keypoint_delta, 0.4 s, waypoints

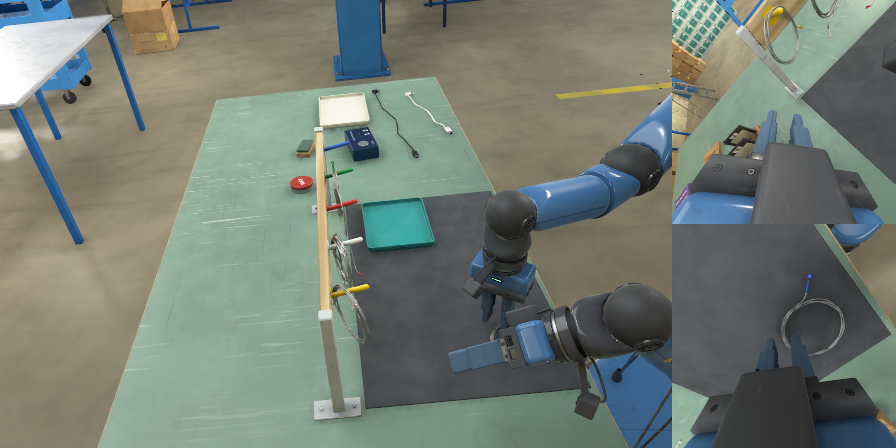R 220 718 662, -1 100 0, 82 0 -57, 22. L 121 599 474, -85 50 18, 50 65 57, 22. Camera 1614, -6 59 80, 100 9 0

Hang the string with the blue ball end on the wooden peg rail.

R498529499501500500501499500 L500500500
